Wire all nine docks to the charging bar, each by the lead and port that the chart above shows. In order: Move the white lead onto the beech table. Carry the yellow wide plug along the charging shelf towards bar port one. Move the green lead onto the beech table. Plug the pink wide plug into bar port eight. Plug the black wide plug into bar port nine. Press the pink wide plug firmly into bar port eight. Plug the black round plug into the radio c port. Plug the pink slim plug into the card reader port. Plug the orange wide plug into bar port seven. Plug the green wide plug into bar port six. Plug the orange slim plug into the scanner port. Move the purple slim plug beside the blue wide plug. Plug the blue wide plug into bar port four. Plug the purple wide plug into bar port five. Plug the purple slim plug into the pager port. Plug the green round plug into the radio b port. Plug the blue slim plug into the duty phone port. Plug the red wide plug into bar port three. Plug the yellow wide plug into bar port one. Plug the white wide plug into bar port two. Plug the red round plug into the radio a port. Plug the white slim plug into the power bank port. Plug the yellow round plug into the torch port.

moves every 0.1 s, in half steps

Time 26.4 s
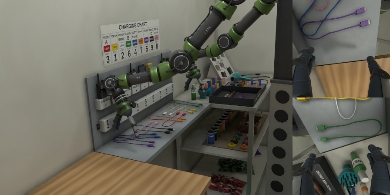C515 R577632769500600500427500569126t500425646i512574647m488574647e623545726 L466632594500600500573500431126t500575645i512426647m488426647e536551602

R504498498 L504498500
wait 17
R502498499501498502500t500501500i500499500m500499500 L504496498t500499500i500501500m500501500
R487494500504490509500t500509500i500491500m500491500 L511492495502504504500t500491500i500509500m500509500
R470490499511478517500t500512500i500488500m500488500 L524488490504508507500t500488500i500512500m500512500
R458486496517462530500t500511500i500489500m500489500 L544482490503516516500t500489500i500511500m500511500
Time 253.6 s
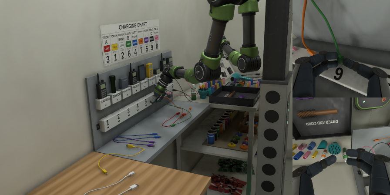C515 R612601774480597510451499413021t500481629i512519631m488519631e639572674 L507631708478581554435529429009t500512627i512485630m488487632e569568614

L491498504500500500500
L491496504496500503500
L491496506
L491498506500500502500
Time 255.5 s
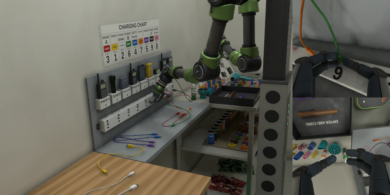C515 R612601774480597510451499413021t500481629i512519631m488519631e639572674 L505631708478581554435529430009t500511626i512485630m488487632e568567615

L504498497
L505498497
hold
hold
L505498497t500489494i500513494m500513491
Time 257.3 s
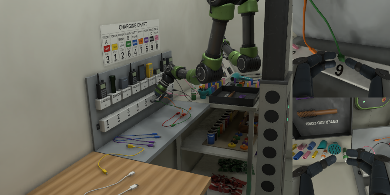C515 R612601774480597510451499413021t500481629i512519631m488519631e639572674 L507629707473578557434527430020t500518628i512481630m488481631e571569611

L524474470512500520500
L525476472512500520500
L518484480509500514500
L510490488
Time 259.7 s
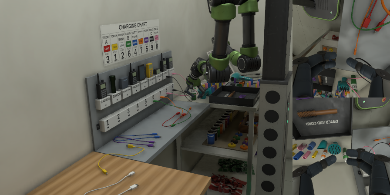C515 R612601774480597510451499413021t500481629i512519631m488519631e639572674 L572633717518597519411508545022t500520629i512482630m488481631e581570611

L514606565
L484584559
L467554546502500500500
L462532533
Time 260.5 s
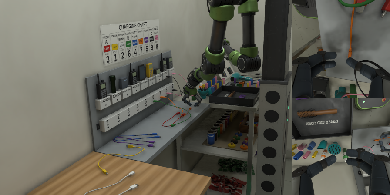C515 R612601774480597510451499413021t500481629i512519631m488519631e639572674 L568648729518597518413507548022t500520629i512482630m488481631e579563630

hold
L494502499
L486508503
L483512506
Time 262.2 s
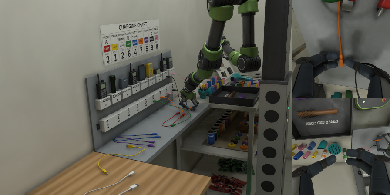C515 R612601774480597510451499413021t500481629i512519631m488519631e639572674 L563655731518597518413507548012t500515629i512486630m488487630e577558637

Lt500496501i500505500m500505500
Lt500496501i500505500
Lt500496500i500505500m500505500
Lt500499500i500501500m500501500
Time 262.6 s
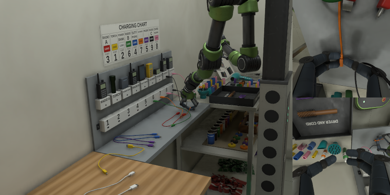C515 R612601774480597510451499413021t500481629i512519631m488519631e639572674 L563655731518597518413507548004t500512630i512490631m488490631e577558637

Lt500496497i500503498m500504498
Lt500492496i500506497m500506497
Lt500491495m500507496
hold
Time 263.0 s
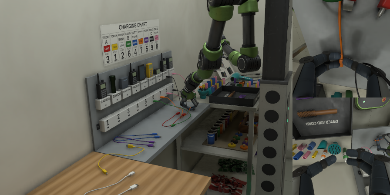C515 R612601774480597510451499413021t500481629i512519631m488519631e639572674 L563655731518597518413507548003t500511628i512491630m488491630e577558637

hold
Lt500493496
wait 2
L512494491
L526482488500498500500
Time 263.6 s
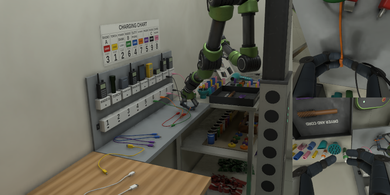C515 R612601774480597510451499413021t500481629i512519631m488519631e639572674 L563655731518597518413507548003t500511628i512491630m488491630e577558637

L545462482500492498500t500494497m500505498
L559438477501486496500t500495498i500504498
L564410476500478492500
L563386479497472486500t500494497i500505498
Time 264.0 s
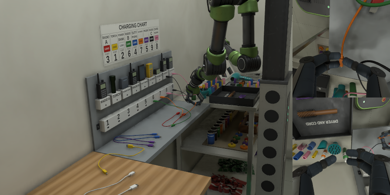C515 R612601774480597510451499413021t500481629i512519631m488519631e639572674 L572646728518596520409509542003t500511629i512491630m488491631e581564628

L552368483494472481500t500493496i500506497m500506496
L538358486491474475500t500492495m500507496
L520354488491474469500
L505352487490470461500
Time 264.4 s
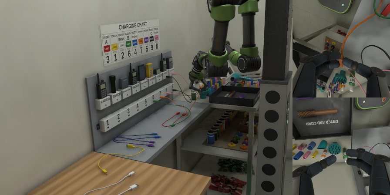C515 R612601774480597510451499413021t500481629i512519631m488519631e639572674 L579620726529594520406524523002t500510628i512491631m488491631e582565624

L486354482490464453500t500493496
L468358476492456444500
L446374464501444434500
L425392456507436427500
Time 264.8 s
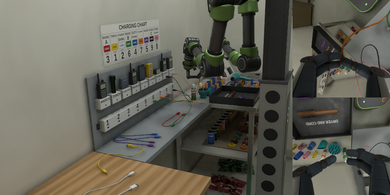C515 R612601774480597510451499413021t500481629i512519631m488519631e639572674 L576599723548583527413550501000t500509628i512492630m488491631e577565624

L407420448517430425500
L395446446527428425500
L381476449536428429500
L372498455543430432500
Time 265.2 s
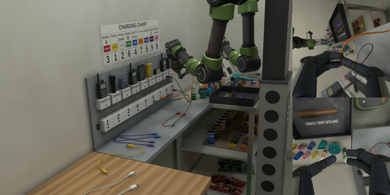C515 R612601774480597510451499413021t500481629i512519631m488519631e639572674 L556588714560547565452586481000t500509628i512492630m488491631e571569611

L365516463546434439500
L363530470548438445500
L364542475547444453500i500503499m500508496
L371548480545450460500t500496498m500508495
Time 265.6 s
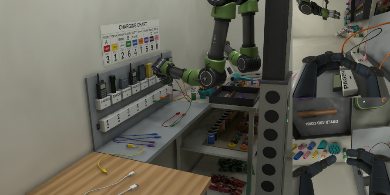C515 R612601774480597510451499413021t500481629i512519631m488519631e639572674 L533592710541508591488599496000t500507627i512497628m488491631e572571599

L386548485539460469500
L406542489530468477500m500509495
L431532494521476485500
L454524495514482491500
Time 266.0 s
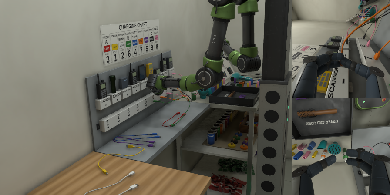C515 R612601774480597510451499413021t500481629i512519631m488519631e639572674 L516599709524487596500599513000t500507627i512497628m488491632e569571599

L475512497509490496500t500496499m500508495
Lt500499501i500499501m500506496
Li500498501
hold
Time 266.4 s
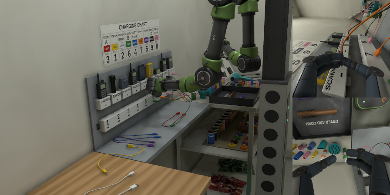C515 R612601774480597510451499413021t500481629i512519631m488519631e639572674 L514600709521484597501599516000t500508629i512496629m488492631e568571599

Lt500497499
Lm500504498
hold
L504500497
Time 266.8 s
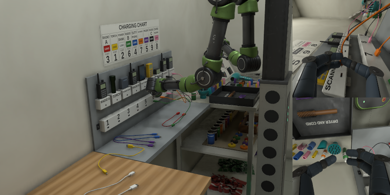C515 R612601774480597510451499413021t500481629i512519631m488519631e639572674 L514600709521484597501599516000t500508629i512495629m488492631e568571599

hold
hold
hold
L510504490492500502500
L518512480483502506500
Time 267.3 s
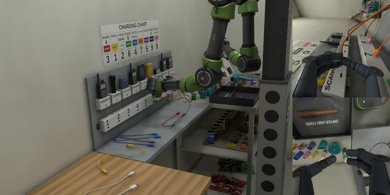C515 R612601774480597510451499413021t500481629i512519631m488519631e639572674 L514600709521485597501599515000t500508629i512495629m488492631e568571599

L528524466469504509500
L529536455457506511500
L528554447446506517500
L523566444441504523500t500496497i500501500
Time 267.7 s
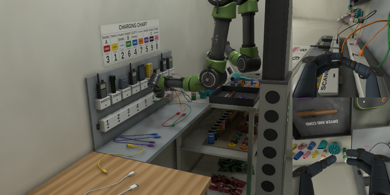C515 R612601774480597510451499413021t500481629i512519631m488519631e639572674 L519605703523504597496600497000t500508629i512495629m488492631e573572595

L515578446440504527500t500495496i500502499m500505498
L508582449440504527500t500494496
L501586455443504528500t500494496i500502499m500506497
L496588460445506528500t500494496i500502499m500508496
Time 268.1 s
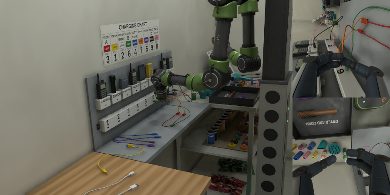C515 R612601774480597510451499413021t500481629i512519631m488519631e639572674 L521619694522541589481591463000t500507628i512496629m488491632e576572593

L491590465449512529500t500493496i500503499m500509495
L487590468451516529500
L486590470453518528500m500510494
L482586475459516527500
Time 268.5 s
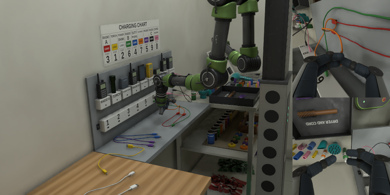C515 R612601774480597510451499413021t500481629i512519631m488519631e639572674 L519638687518571568461569438000t500506628i512498628m488491633e573572597

L484576481466514523500
L485562487473510518500
L490544490480504512500
L492530493487500507500
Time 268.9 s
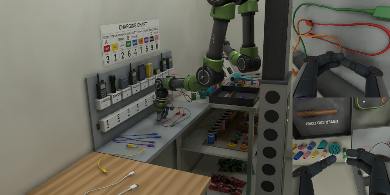C515 R612601774480597510451499413021t500481629i512519631m488519631e639572674 L516649684514583554451553431000t500506628i512498628m488491633e570571602

L497516495t500497498i500501500m500509494
Lt500499500i500499501m500508495
hold
hold
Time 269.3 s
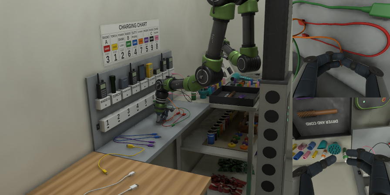C515 R612601774480597510451499413021t500481629i512519631m488519631e639572674 L515652684512585551450549429000t500508629i512497629m488492632e569570604

Lt500497498m500506496
hold
hold
Lt500495497m500504498
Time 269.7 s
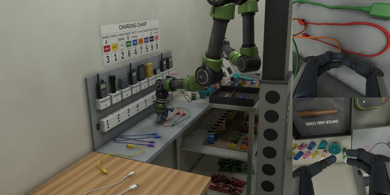C515 R612601774480597510451499413021t500481629i512519631m488519631e639572674 L515652684512585551450549429000t500509630i512497629m488493631e569570604

hold
hold
hold
hold
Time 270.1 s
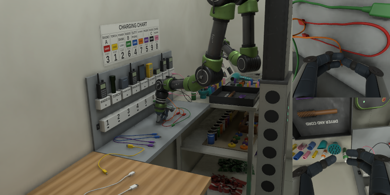C515 R612601774480597510451499413021t500481629i512519631m488519631e639572674 L515652684512585551450549429000t500508629i512497629m488492632e569570604

hold
hold
hold
hold
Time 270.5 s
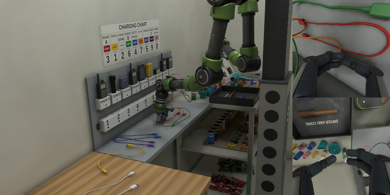C515 R612601774480597510451499413021t500481629i512519631m488519631e639572674 L515652684512585551450549429000t500508629i512497629m488492632e569570604

hold
hold
hold
hold
hold
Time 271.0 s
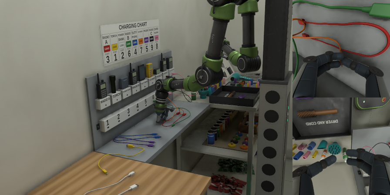C515 R612601774480597510451499413021t500481629i512519631m488519631e639572674 L515652684512585551450549429000t500508629i512497629m488492632e569570604

Lt500498499m500502499
Lt500501500m500499500
Lt500502500i500498500m500498500
Lt500503500i500496500m500497500
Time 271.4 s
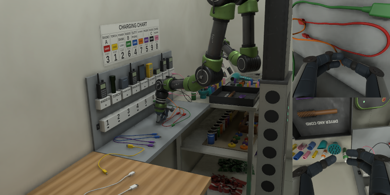C515 R612601774480597510451499413021t500481629i512519631m488519631e639572674 L515652684512585551450549429000t500509629i512496629m488491632e569570604

Lt500504500i500495500m500496500
Lt500510500i500488501m500491500
Li500488501m500492499
hold
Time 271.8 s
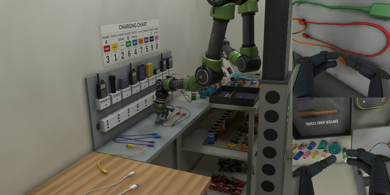C515 R612601774480597510451499413021t500481629i512519631m488519631e639572674 L515652684512585551450549429018t500518629i512485630m488483631e569570604

hold
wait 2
L502498498
L502496498
L502494498
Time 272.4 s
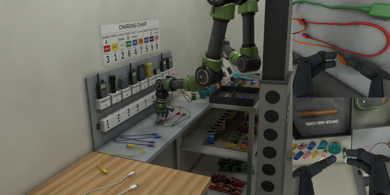C515 R612601774480597510451499413021t500481629i512519631m488519631e639572674 L515652684512585551450549429021t500520629i512482630m488481631e569570603

L502492498
L502490498
L502488500493498504500
L500484502480494510500
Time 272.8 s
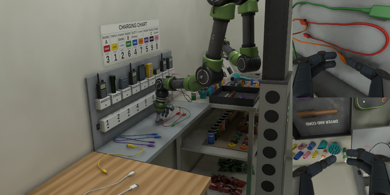C515 R612601774480597510451499413021t500481629i512519631m488519631e639572674 L515651684512585551450549429021t500520629i512482630m488481631e570570603

L501482504469488517500
L501486504465486520500
L501492504463484518500
L499494504463486518500
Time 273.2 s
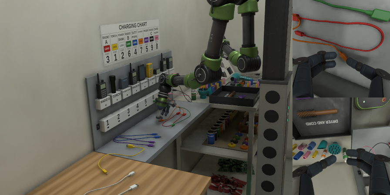C515 R612601774480597510451499413021t500481629i512519631m488519631e639572674 L515649684499594534452529417021t500520629i512482630m488481631e568569609

L499494504463486518500
L501494504463486518500
L501494504471488516500
L502494502482492510500
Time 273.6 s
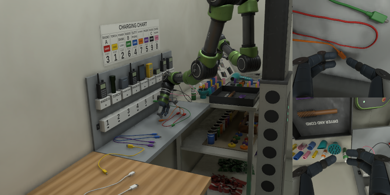C515 R612601774480597510451499413021t500481629i512519631m488519631e639572674 L514648685487598512457506410021t500520629i512482630m488481631e566565620

L502498498
hold
hold
hold
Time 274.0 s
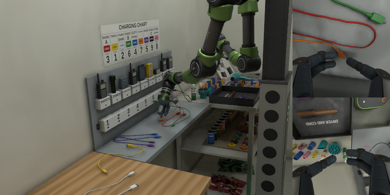C515 R612601774480597510451499413021t500481629i512519631m488519631e639572674 L514648684485599509458502409021t500520629i512482630m488481631e565564622

hold
L500500500500490500500
L500502500500478500500
L498504502500468500500
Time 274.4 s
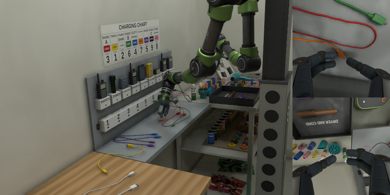C515 R612601774480597510451499413021t500481629i512519631m488519631e639572674 L514648685485599508463502407021t500520629i512482630m488481631e565564623

L498504502500466500500
L498504502500466500500
L498504500500466498500
L498504500500466498500
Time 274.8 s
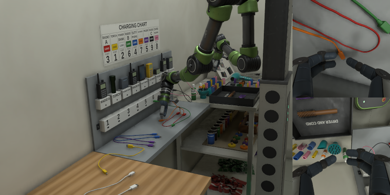C515 R612601774480597510451499413021t500481629i512519631m488519631e639572674 L514649685484599505482502402021t500520629i512482630m488481631e562561628

L498504500502466500500
L500504500500466500500
L500504500500466500500
L498504502500466498500
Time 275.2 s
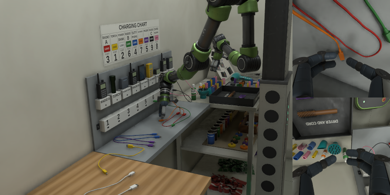C515 R612601774480597510451499413021t500481629i512519631m488519631e639572674 L513650685483599502500502400021t500520629i512482630m488481631e558557633

L498506502502468498500
L498514500502476500500
L500522498
L502526498500496500500
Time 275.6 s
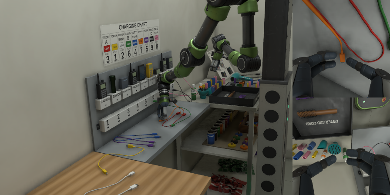C515 R612601774480597510451499413021t500481629i512519631m488519631e639572674 L513653686483599499518502402021t500520629i512482630m488481631e554552639

L500522498
L502514498
hold
hold
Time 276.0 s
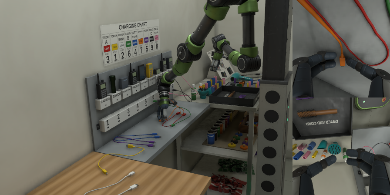C515 R612601774480597510451499413021t500481629i512519631m488519631e639572674 L513655686483599499518502402021t500519628i512482630m488481631e551547644

hold
Lt500500502i500499501
Lt500497502i500503501m500504500
Lt500496501i500504501m500505500
Lt500496501m500505500
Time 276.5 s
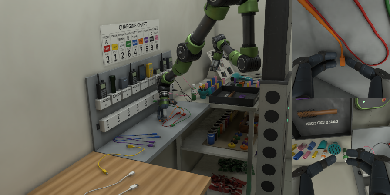C515 R612601774480597510451499413021t500481629i512519631m488519631e639572674 L513655686484599499518502402016t500517629i512484630m488484631e551547644

L501504496t500496501i500505501m500505500
Lt500496501i500505501m500505500
Lt500496501m500505500
Lt500501501m500503500
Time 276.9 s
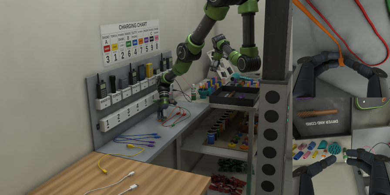C515 R612601774480597510451499413021t500481629i512519631m488519631e639572674 L513655687484599499518502402008t500513629i512488630m488488631e551547644

Lt500497498i500503499m500503498
Lt500496498m500503498
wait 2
Lm500503498
hold
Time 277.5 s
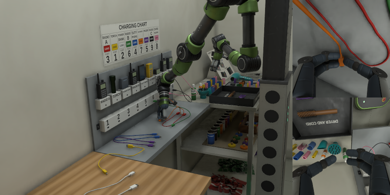C515 R612601774480597510451499413021t500481629i512519631m488519631e639572674 L513655687484599499518502402007t500513628i512489630m488489631e551547644

Lt500495498i500504499m500504498
hold
hold
Lt500494497i500505498m500506497
hold
Lt500493497
hold
Lt500492496i500506498m500507497
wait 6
L503500493
L505496493
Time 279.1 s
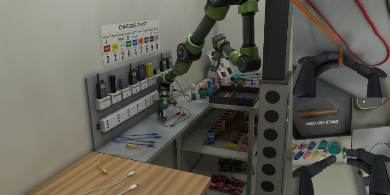C515 R612601774480597510451499413021t500481629i512519631m488519631e639572674 L513655687484599499518502402005t500512628i512490630m488489631e551547644

L505490493
L507478492500502500500
L513458493502508500500t500496498i500504498m500505497
L518436490504516501500t500497499
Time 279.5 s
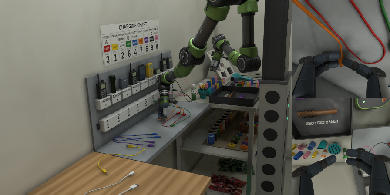C515 R612601774480597510451499413021t500481629i512519631m488519631e639572674 L514652686484599499517502401004t500510627i512490630m488489632e555554638

L523414491506528501500m500506496
L525398491509542502500t500496498i500504498
L526388497513556501500t500495498m500507496
L525384501515566501500t500494497i500505497
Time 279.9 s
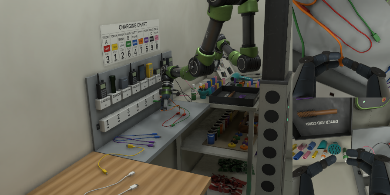C515 R612601774480597510451499413021t500481629i512519631m488519631e639572674 L517637686484598508495507400004t500510628i512490630m488489632e565564622

L524384507515572503500m500508496
L521386514517576503500i500506497m500509495
L517388523515570503500t500493496
L509392535513558501500
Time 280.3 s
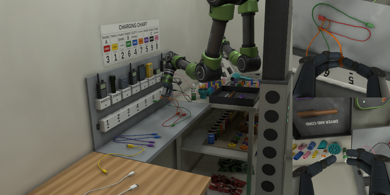C515 R612601774480597510451499413021t500481629i512519631m488519631e639572674 L521617688490597523455516412004t500510628i512490630m488489632e571568613

L495406552509538502500
L477426564t500495498i500504498m500507496
L463454565
L457478558
